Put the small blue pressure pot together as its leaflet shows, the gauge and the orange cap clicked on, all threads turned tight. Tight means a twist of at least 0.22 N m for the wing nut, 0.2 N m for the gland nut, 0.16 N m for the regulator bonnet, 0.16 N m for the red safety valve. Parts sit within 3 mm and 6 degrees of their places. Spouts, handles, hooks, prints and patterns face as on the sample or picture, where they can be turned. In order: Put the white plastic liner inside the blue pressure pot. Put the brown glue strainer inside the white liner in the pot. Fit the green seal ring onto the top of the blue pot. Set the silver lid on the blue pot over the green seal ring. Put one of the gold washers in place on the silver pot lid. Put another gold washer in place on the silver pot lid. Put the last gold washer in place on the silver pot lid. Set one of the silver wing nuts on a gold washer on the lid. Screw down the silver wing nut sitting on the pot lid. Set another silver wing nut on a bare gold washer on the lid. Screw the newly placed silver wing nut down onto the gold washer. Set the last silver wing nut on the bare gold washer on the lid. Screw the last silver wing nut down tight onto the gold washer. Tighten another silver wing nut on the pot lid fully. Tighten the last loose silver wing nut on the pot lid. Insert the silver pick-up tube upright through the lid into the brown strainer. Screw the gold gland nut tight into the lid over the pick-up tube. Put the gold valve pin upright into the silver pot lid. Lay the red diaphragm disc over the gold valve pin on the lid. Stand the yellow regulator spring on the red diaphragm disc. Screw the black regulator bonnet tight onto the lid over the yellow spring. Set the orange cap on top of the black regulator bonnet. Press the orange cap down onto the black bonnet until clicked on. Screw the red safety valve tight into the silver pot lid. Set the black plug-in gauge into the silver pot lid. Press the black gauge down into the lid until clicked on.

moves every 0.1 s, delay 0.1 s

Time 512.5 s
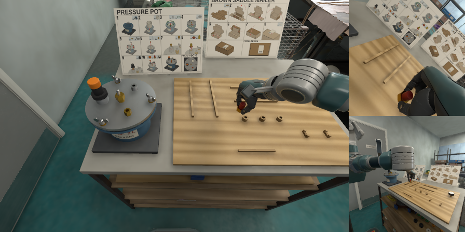C552 R555601342500600500476500597009t516529624i515563625m507545562r490543556l478541551e621544261 E500552

R457488493501482501500
R457488493500482501500
R457488493500482500500
R457488493500482500500
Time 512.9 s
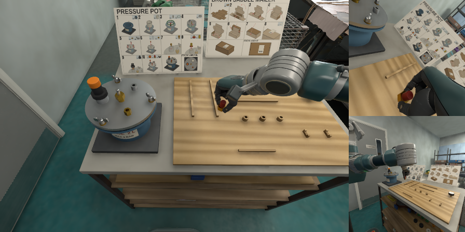C552 R536595339500600500450500587009t516530624i515563625m507545562r490543556l478541551e617539270 E500552

R457489493500482500500e483488525
R457488493501482501500e482488524
R457488493501482501500e481490524
R458489493500482500500e479492525
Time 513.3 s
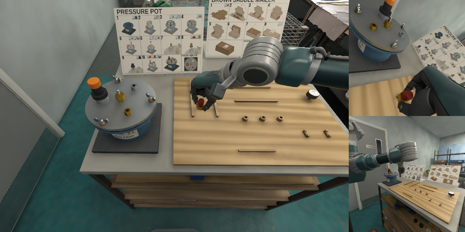C552 R518591337500600501428499570009t516530624i515563625m507545562r490543556l478541551e609534281 E500552

R458489493500482500500e476492525
R457488493500482500500
R457487493501482501500
R457489492500482501500t501522492
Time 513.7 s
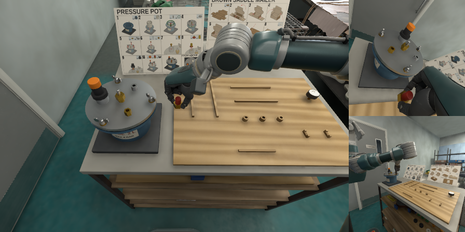C552 R500586334500600500412500548009t516530624i515563625m507545562r490543556l478541551e599530293 E500552

R457489492500482500500
R457488493501482500500e467499523
R458489493501482500500e466499521
R459490493500482500500e465503520
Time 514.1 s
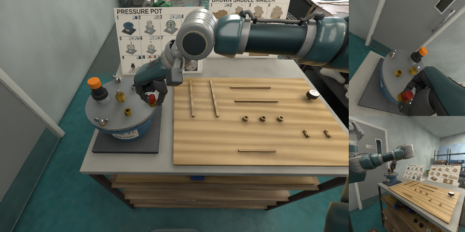C552 R482581331499600501402499522009t516530624i515563625m507545562r490543556l478541551e585529303 E500552

R462494493500484500500e466506518
R469499494500487501500e472508514
R482505496500492501500
R494510498
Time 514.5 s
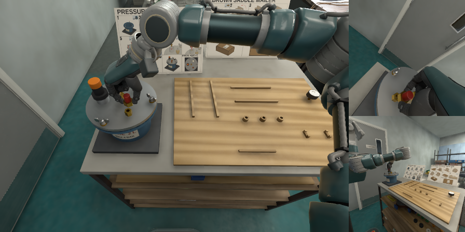C552 R465579328499600500400499496009t516530624i515563625m507545562r490543556l478541551e570532312 E500552

R499508499
hold
hold
hold
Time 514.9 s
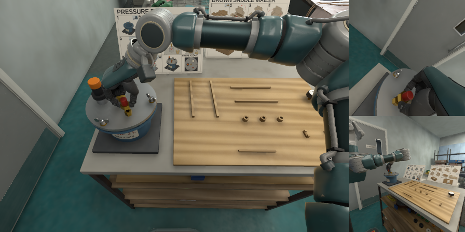C552 R464582328498600500400498495009t516530624i515563625m507545562r490543556l478541551e569533312 E500552

hold
hold
R500500499
hold
hold
R499500499
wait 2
R499504499
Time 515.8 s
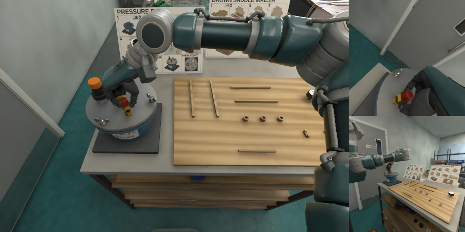C552 R465582328498600500400498495009t515530624i515563625m507545562r490543556l478541551e570533312 E500552

R499507499
R500508499
R500506499
R499503499
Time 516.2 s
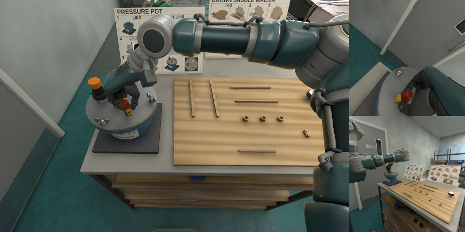C552 R465585328498600500400498495009t515530624i515563625m507545562r490543556l478541551e570534312 E500552

hold
hold
R503500504500500499500t501511497i502489497
R508500509500500498500t500501500i500500501
R513500511500500498500t499498500i500500499
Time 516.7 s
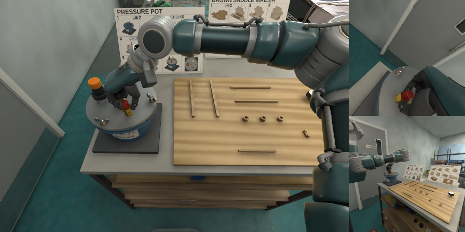C552 R465585328499600500400499495009t516531624i515564625m507545562r490543556l478541551e570535313 E500552

R517500509t498496500i500498499
R518500502t499495500i500497498
R517499495500500499500t500496500i501497499e513497494
R513499488t500492500i501504499m500499504r500500503l500500502
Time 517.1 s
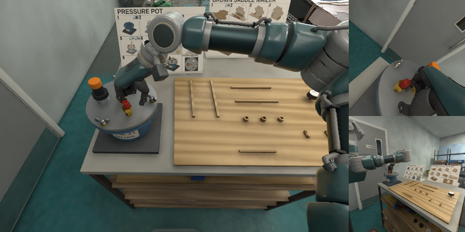C552 R471585332500600500400500495014t515528624i514570626m507545562r490543556l478541551e574536310 E500552

R508500484t500490501i501508500m500499506r500499504l500499503
R502500480t500491501i502510500m499500507r500498507l501498506
R496500479i502511500m499500506l500499503
R488500483t500498500i502512500m500500505r500501503l500500502
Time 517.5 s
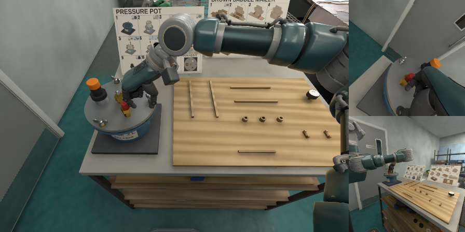C552 R476585328500600499400500497024t515518624i514570625m507544568r490541560l478540554e578535308 E500552

R483501491i501513500m500499504r500500502l500500502
R484501499r500500502
R487500504i499507500
R490500507i498500501r500500501l501500502
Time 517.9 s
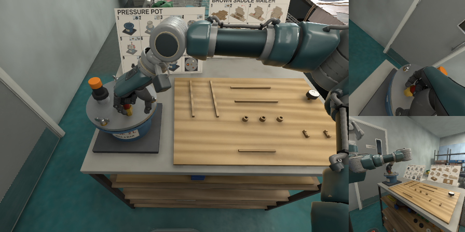C552 R472585325501600500400501495031t515517624i517582625m506543574r490541564l478540557e575534310 E500552

R493500509i499495501r500499501
R498500511i499493500
R502500511
R507500508i500496500l500499500e504499498
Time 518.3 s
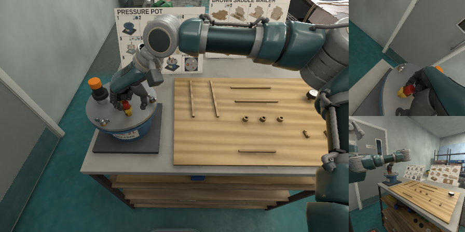C552 R469585329501600500400501495030t515516624i515581626m506543574r490540566l479540559e572535312 E500552

R511500505i500495500e506499497
R513499501
R512500495i501492500
R510500489i502491500
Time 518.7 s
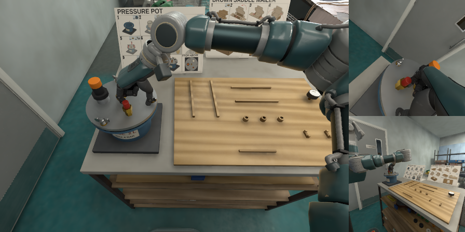C552 R473585332501600500400501495031t515516624i514582625m506543574r490540566l478539559e575535310 E500552

R507500485i503491500
R501500480i503492499
R495500478m500501501
R488501483i502503500
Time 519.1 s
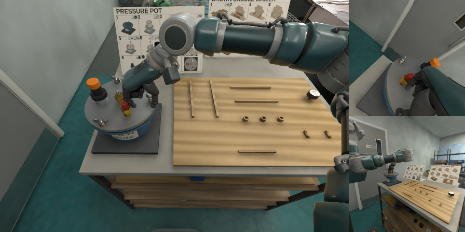C552 R476585328500600499400500497025t515516624i515570625m506543574r490540566l478539559e578534307 E500552

R484502491i501506501
R485501499i500505501
R488500503i498507501
R490500507i498508501
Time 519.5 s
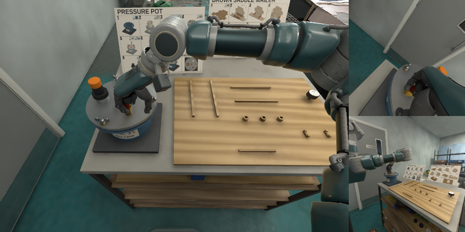C552 R471585325501600499400501495026t515516624i517571625m506544575r490540566l478539559e574534311 E500552

R492500512i497508501
R497500514i497505500
R503500513e500500500
R508500509i499499500
